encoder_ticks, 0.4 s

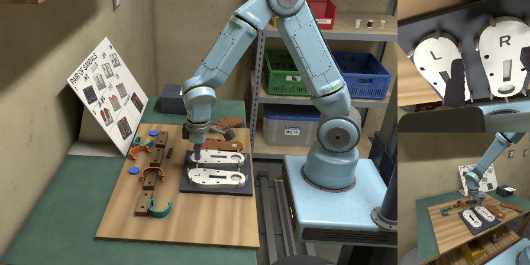R joints 17 26 31 123 -34 43 21, 465 57 81, 0 0 -100, -3 -100 0, 60. Torso joints 509. Camera 412 987 718, 5 -86 -52, -100 -6 2
2241,2345,2405,3442,1666,2535,2285,60,509

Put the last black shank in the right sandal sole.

2282,2421,2371,3304,1644,2607,2186,60,509
